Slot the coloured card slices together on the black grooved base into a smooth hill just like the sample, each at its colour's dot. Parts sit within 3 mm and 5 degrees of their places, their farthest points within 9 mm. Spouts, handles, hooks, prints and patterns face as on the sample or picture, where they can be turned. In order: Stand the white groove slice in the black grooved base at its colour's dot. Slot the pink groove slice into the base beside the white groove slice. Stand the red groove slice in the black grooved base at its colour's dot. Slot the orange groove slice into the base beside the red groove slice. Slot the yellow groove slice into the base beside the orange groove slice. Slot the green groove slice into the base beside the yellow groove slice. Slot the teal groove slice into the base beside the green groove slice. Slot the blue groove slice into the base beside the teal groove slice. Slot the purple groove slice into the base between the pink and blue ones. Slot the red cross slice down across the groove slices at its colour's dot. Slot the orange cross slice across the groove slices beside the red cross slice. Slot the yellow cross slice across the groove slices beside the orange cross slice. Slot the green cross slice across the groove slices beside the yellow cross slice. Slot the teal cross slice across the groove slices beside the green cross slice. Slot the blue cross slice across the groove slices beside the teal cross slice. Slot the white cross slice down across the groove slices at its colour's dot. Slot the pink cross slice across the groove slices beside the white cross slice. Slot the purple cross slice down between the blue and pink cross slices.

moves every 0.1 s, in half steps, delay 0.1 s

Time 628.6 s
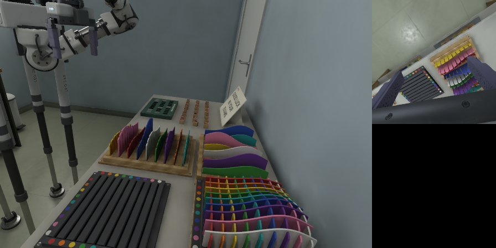C526 R420527409500600500545500589110e434496494

hold
B500498503
B500493509
B500485519
B500476529
B500469538
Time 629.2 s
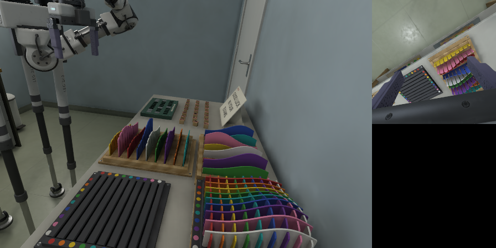C526 R421527409500600500543500590110e432496495

B500464544
B501461549
B501458552
B501457553
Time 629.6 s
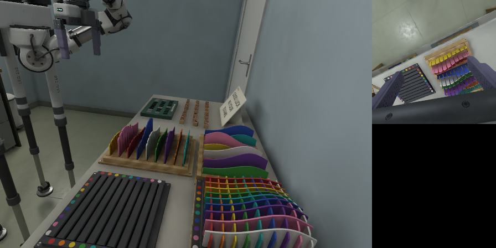C526 R424527411500600500532500595110e425496497

B501458551
B501461548
B501466543
B500471537
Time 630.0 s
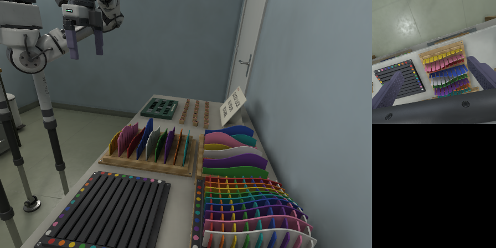C526 R427527413500600500519500598110e416496499

B500478528
B500485519
hold
hold
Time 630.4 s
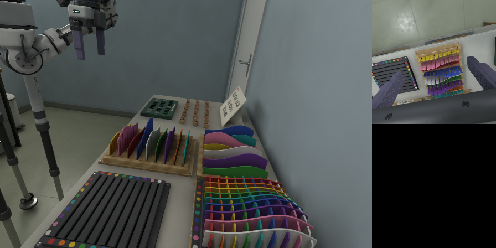C526 R429527414500600500510500599110e411496499

hold
hold
hold
R509508499500498500460
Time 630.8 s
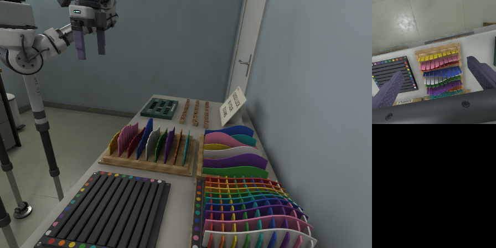C526 R429527415500600500510500599110e410496500

R518518498500494500460
R537538496500478500460
R553556494500460500460
R574572490500436500460e522520491
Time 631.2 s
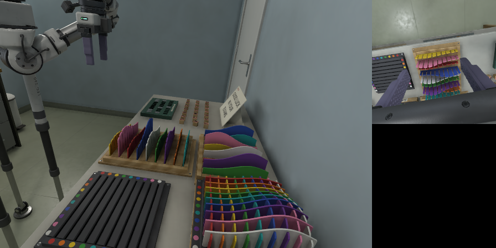C526 R436534414500600500496500600073e412498499

R582582489500418500460e531524484
R589588487500406500460e543542481
R589590487501404498460e542542479
R589592487501404498460
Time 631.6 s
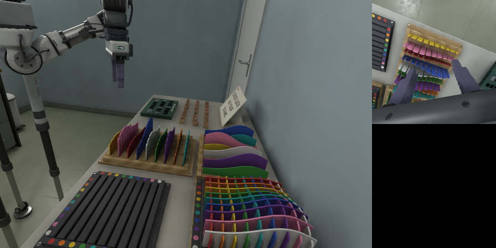C526 R451548412499600500446500584053e417502496

R589590489501404498466
R587586489500408500500
R581580488498416499500
R569570491499438497500
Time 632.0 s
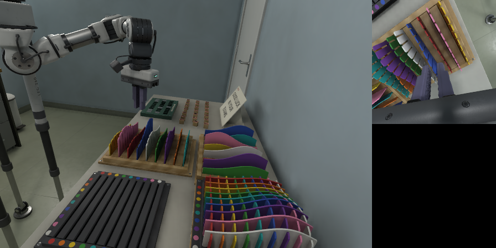C526 R468566410499600500407499536012e424507490

R553554494501462498500
R534532495501484498500
R516514497
R504504499
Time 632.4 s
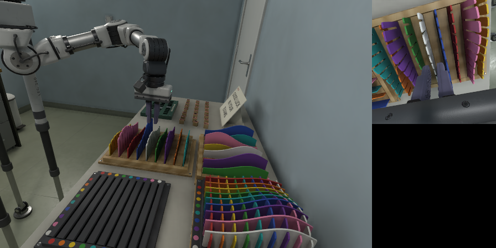C526 R478575409500600500401500512012e429512485

hold
hold
R503510503498498499500
R507522509
R506540508
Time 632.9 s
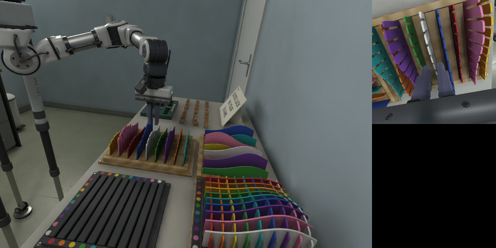C526 R478577409500600500401500512012e429512485

R503550503
R500550500
R500538500
R500522500
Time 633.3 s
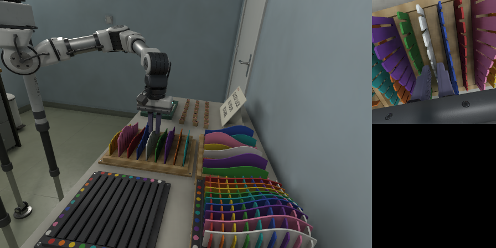C526 R479586410500600500401500511012e430517486

R498512499
hold
R500502500
hold
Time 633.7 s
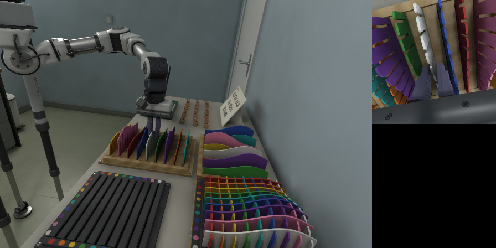C526 R479588410500600499401500511012e431518486

hold
R500498500500500500488
hold
hold
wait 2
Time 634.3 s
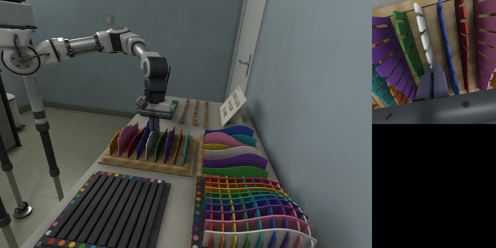C526 R479588410500600499401500511002e431518486

hold
R500494500
R500480500
R500456500
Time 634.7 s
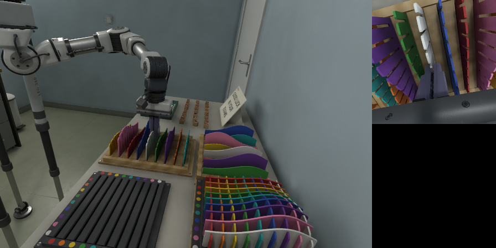C526 R479587410500600499401501512002e430518486

R500430500
R503416492
R504420478
R506440449
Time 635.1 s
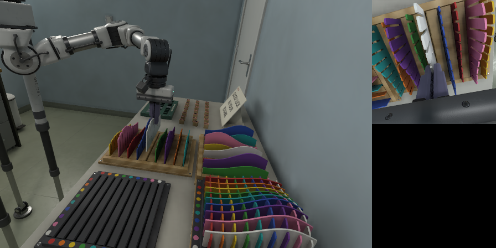C526 R479572408501600499401501511002e429511485

R509460414
R513476388
R515490376
R513500373
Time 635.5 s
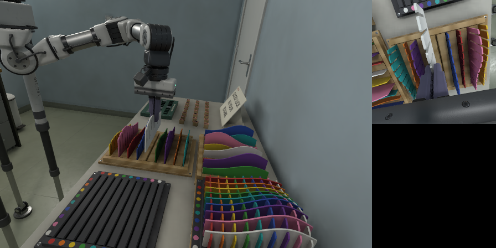C526 R481566391500600500401500512002e434509473

R513504373
R513504373
R514502371
R514508371
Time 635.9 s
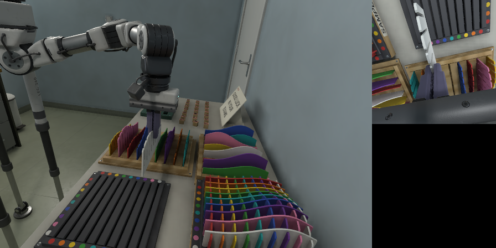C526 R484566363500600499401500511002e441512443

R513516375501500498500
R511532393
R509548420
R506562453
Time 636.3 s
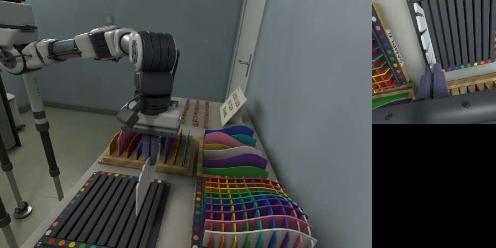C526 R486570343500600500401500511002e439517423

R505570480
R502558494
R500534500
R500512500
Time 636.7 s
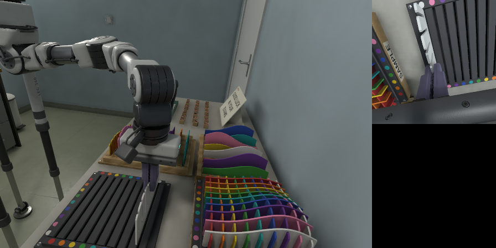C526 R487582338501600499401501511002e439524416

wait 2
R500500500
hold
R500502500
R500506500504500499500
R500512500508500496500
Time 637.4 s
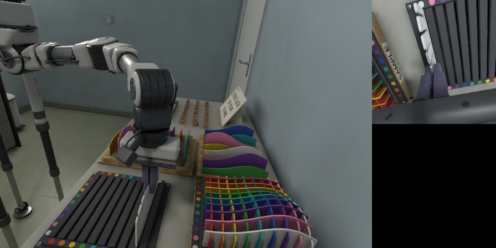C526 R487582338501600499401501511002e439524416

R498516499508500496500
R498516499
R499510496
R499508491499500502500
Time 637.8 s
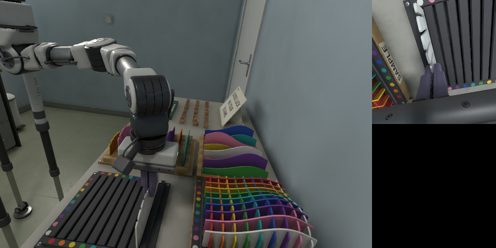C526 R487585338503600503401503511002e439525414

R498508493495500502500
R499510497491500501500
R501512504491500501500
R501514504493500502500
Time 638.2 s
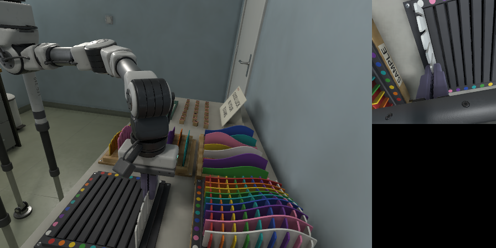C526 R487586338503600501401502511002e439526416

hold
R500504500
hold
hold
R500502500502500501510
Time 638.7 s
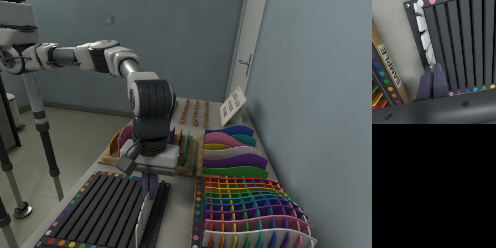C526 R487587338502600498401502511002e440527417

hold
hold
hold
hold
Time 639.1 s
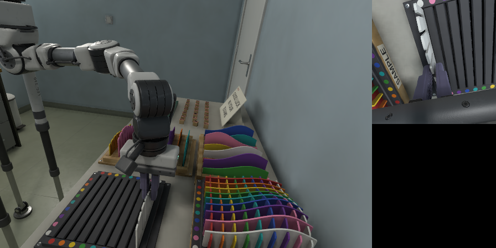C526 R487587338502600498401502511012e440527417

hold
R500490500
R500474500
R499448502
R497426508
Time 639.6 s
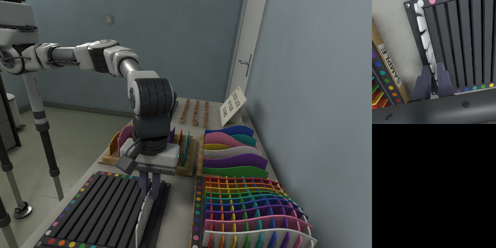C526 R487586338502600499401502511012e440526417

R490420528
R477434560
R465456592
R456474612
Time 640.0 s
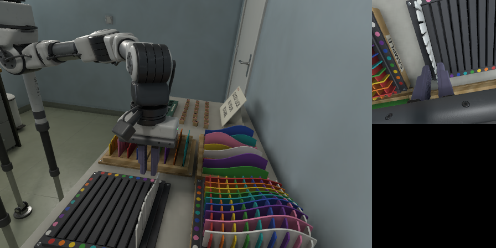C526 R484572344502600499401502511012e440518424

R452488623
R448496628
R447498630e474470639
R447498630e468488637
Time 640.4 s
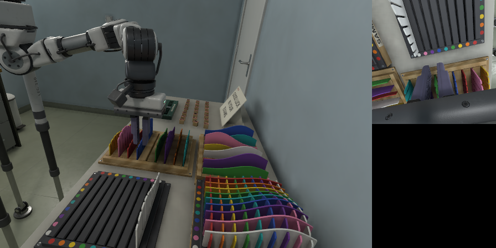C526 R475568367502600499401502511012e440511452

R448498628e465510634
R448500628e455516631
R451508625e446510621
R454520617
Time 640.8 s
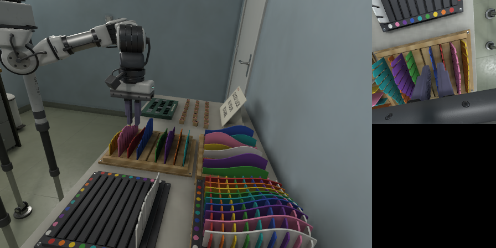C526 R463568396502600499401502511012e429510484

R463540591499500502500
R475564557
R488572528
R495568509
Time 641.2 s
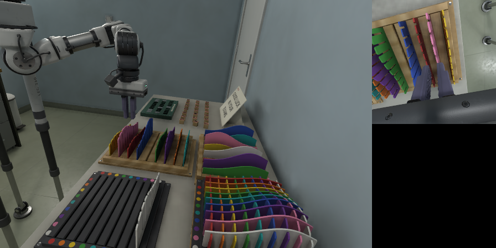C526 R457576411501600499401501511012e423514496

R499550502
R500530500
R500512500
hold
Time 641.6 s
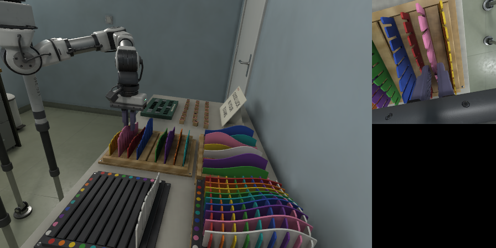C526 R457586413501600499401501511012e423519497

hold
hold
R500500500500500500488
hold
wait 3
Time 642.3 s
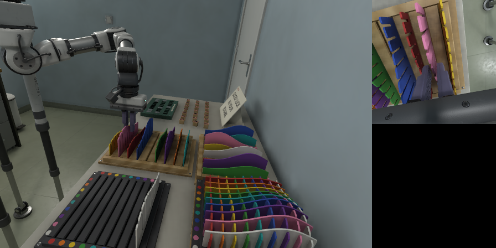C526 R457587413501600499401501511003e424519497

hold
R502492501
R502476501
R502450501
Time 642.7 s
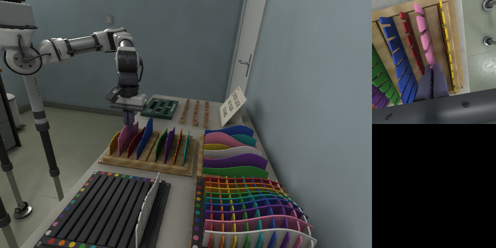C526 R457586413500600499401500511002e423519497

R502422501
R501404498
R502402494
R509420476
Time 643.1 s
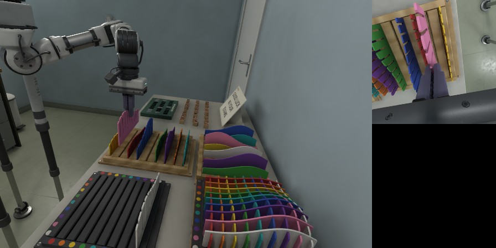C526 R457570412501600499401501511002e421512497

R519446447
R528474416
R536498392
R541514379
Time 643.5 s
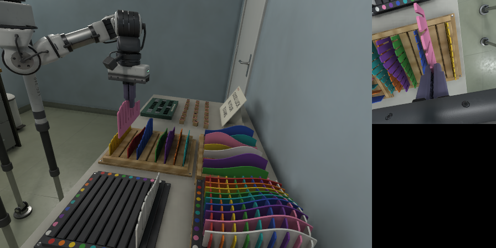C526 R461560400500600499401500511002e426507488

R543522375
R540524376
R540526376
R543526375
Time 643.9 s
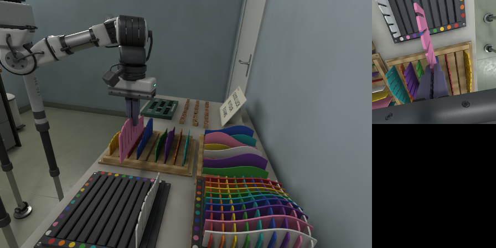C526 R470564373500600499401501511002e438510458

R543526375
R541532379
R540542383501500498500
R532554403
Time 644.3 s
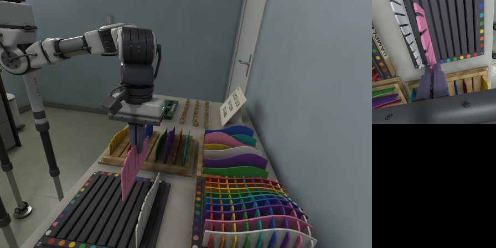C526 R477569351500600499401501511002e441514438

R522562433
R514554467
R508532488
R503514497
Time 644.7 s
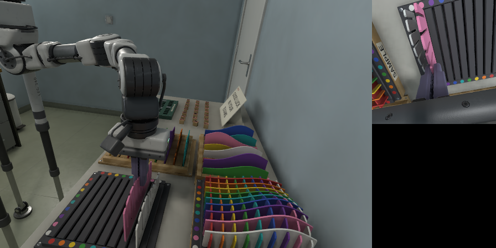C526 R481579339501600499401501511002e440522421

hold
hold
hold
R500506500504500499500
R500514500507500498500
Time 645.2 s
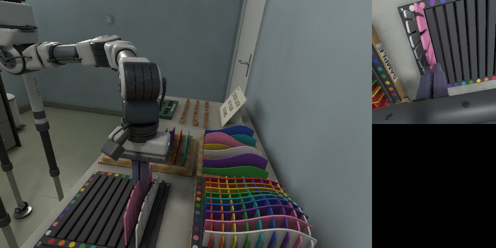C526 R481580339501600499401501511002e440523420

R498520499507500498500
R498518499
R498510495
R499506491
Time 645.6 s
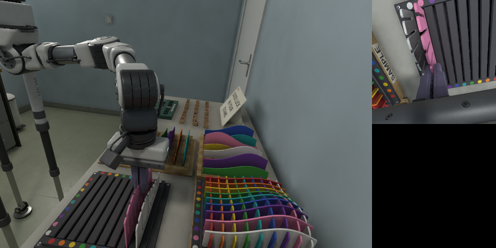C526 R481584339502600503401502511002e440524418

R500506494496500501500
R500508500491500501500
R501512504490500503500
R501514504493500502500
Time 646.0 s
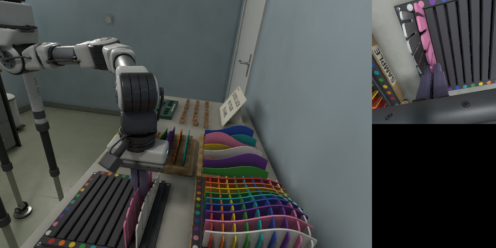C526 R481585338502600500401502511002e441525420

R499508504
R499502502
hold
R500500500
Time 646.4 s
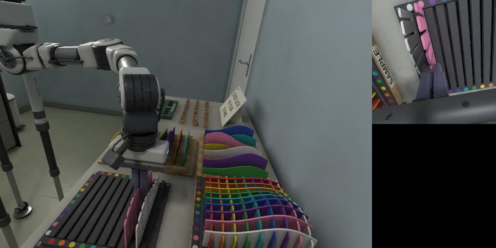C526 R481586339502600498401502511002e441525422

hold
hold
R500500500502500501510
hold
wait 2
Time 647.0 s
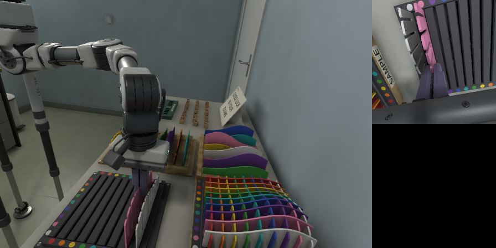C526 R481586339501600498401502511002e441525421

hold
hold
R500490500
R500474500
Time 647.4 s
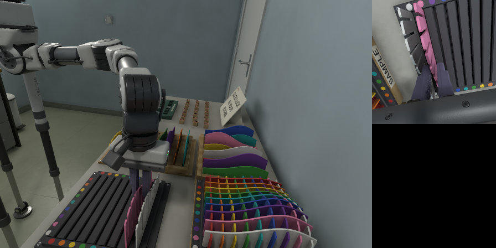C526 R481585339501600499401501511012e441525421

R499450502
R500430506
R495426526
R489440554
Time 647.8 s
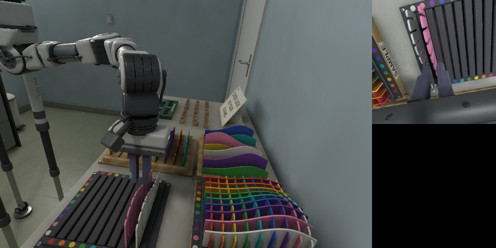C526 R481575340501600499401502511012e440521421

R482464587
R475486612
R470502625
R469510629
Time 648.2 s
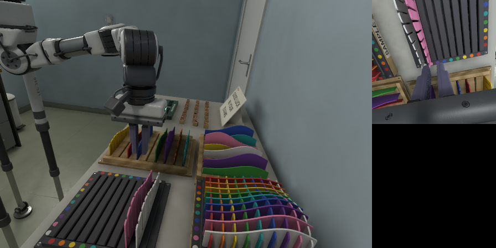C526 R477569358502600499401502511012e441515438

R469514629
R469514629
R470514632
R470516632
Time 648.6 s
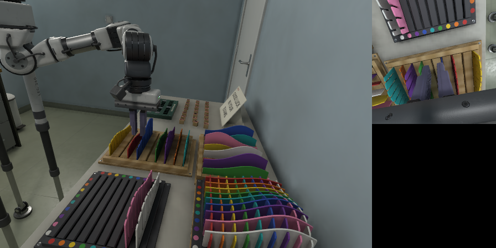C526 R471572383502600499401502511012e438513465

R471526623
R473540611
R480558586
R488574551
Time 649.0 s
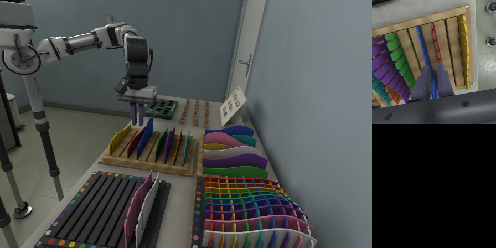C526 R465580409501600499401501511012e426515492

R494576521
R496570505
R499548502
R500528500
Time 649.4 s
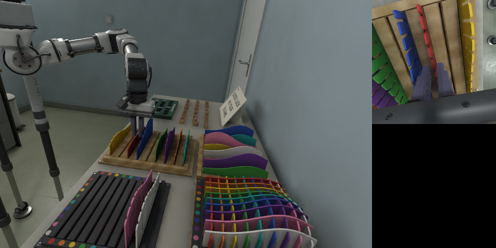C526 R464592412501600499401501511012e426520494

hold
hold
R500500500
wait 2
R500500500500500500488
hold
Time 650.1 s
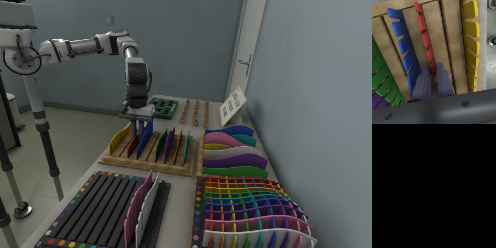C526 R464594412501600500401501511012e427522494

hold
hold
R501492498
R500476500
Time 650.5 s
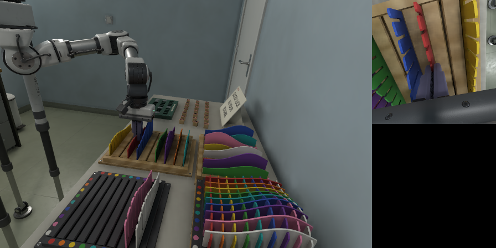C526 R464594412501600500401501511002e427522494

R499454496
R497434490
R491432467
R482442432
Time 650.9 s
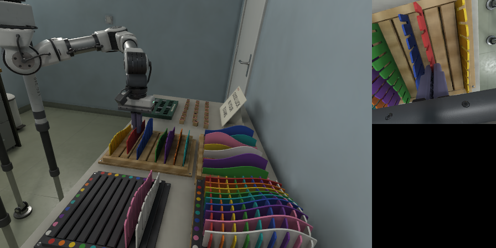C526 R464585410501600499401501511002e426518493

R472464399
R467484378
R464498368
R461502365
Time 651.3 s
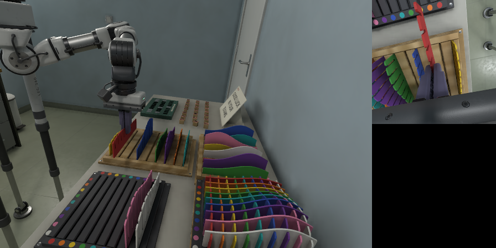C526 R458578390501600500401501511002e432513480

R460504367
R462504368
R464510368
R463520372
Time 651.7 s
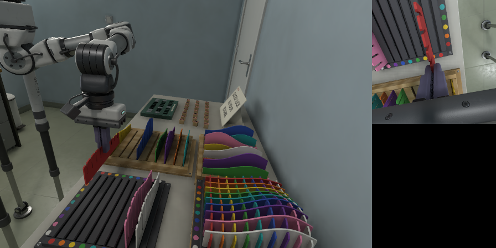C526 R450579360501600500401501511002e441513450

R468534393
R479548427
R490546462
R497530486
